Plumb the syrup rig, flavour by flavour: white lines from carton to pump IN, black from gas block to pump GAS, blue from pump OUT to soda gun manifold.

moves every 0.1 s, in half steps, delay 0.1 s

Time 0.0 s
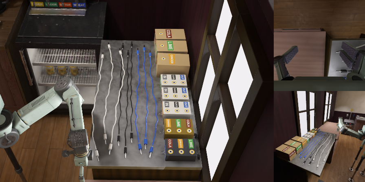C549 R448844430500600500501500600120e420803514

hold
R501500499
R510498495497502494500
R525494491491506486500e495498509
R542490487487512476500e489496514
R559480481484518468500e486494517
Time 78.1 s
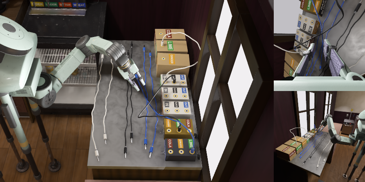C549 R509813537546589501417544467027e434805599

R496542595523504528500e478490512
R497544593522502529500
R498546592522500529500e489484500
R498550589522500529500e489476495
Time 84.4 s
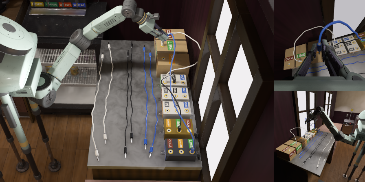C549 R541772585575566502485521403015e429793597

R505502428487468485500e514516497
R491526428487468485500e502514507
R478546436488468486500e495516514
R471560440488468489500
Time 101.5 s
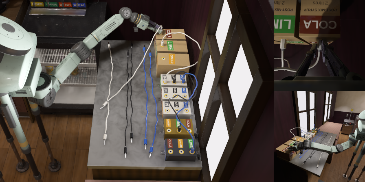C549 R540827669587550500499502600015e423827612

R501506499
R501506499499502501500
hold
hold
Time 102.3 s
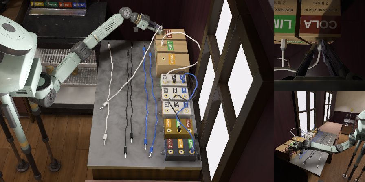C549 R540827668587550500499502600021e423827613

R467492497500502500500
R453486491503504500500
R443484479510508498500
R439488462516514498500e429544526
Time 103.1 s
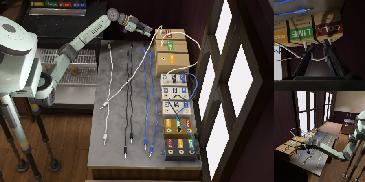C549 R521824657588548495513486598027e400840621

R459510421526530502500
R461510419524530504500
R461514416523532505500
R462514418523532505500
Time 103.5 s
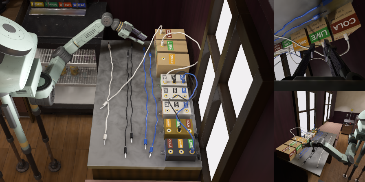C549 R512826640585550487532467589027e390846622

R462514418521532506500
R462514418520534508500
R464512416521534509500
R462514418520534511500
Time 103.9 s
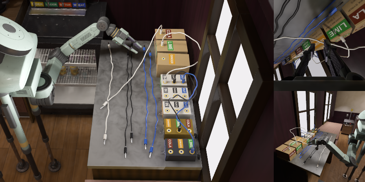C549 R504829622579557477553456572027e384849622

R462514418517536511500
R465514420514534511500
R465514420514534511500
R464514422513536512500
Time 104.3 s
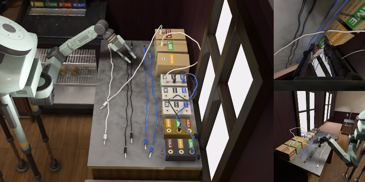C549 R496832604568566468571452551027e383847623

R464514422512536514500e523492499
R465514426510536512500e523492499
R467514430510536512500e525488499
R467514430509536511500
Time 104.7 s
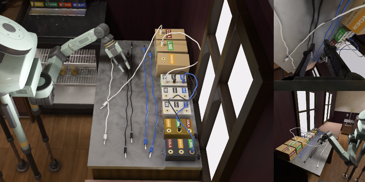C549 R488835587552575459586455525027e386845623

R465512429507536513500
R465512432507534513500
R467512433506534511500
R464514433503536511500
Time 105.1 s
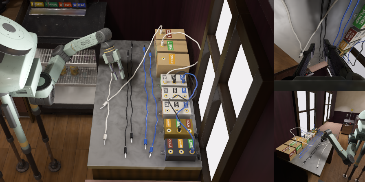C549 R480838572533582453592462499027e391843622

R464512436502538510500
R466512437502538510500e528486496
R466512440502536510500e521472498
R463512440500536511500e525482496
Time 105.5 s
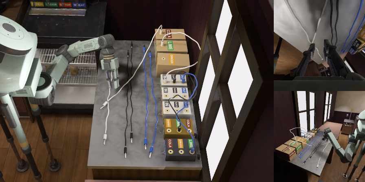C549 R473841558513585448591469472027e398841622

R465512447499534510500e527494495
R470510458499528507500e521490495
R475506471499520504500e507482498
R484504482500514503500e501482501
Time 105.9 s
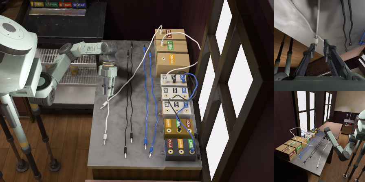C549 R465843547494585448583475450027e403837621

R494502492499506501500e501490501
Re501496499
hold
hold
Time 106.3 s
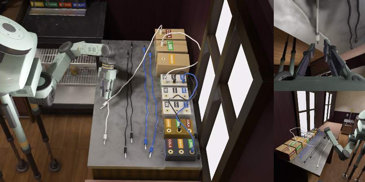C549 R463844544490585448580476445027e403835621

R500508500
R501520499
R503534497
R504544498501498499500
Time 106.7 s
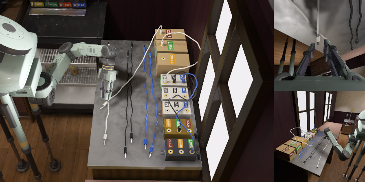C549 R463847544490585448580476446027e403836621

R504542498
R503530500
R500520500
R500510500
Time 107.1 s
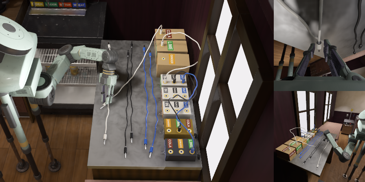C549 R464855543491585448581476446027e401841621

R500504500
R500502500500500500473
hold
hold
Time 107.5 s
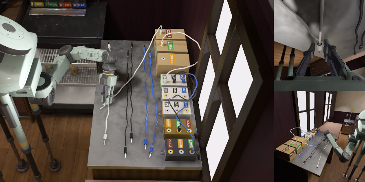C549 R464856544491585448581476446024e401842621

hold
hold
hold
hold
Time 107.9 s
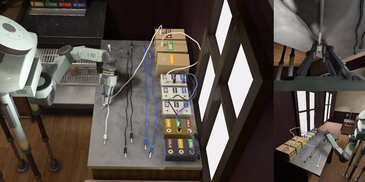C549 R464856544491585448581476446015e401842621

hold
R500492500
R501482499499502499500
R503462497498508496500
R506444497498514490500
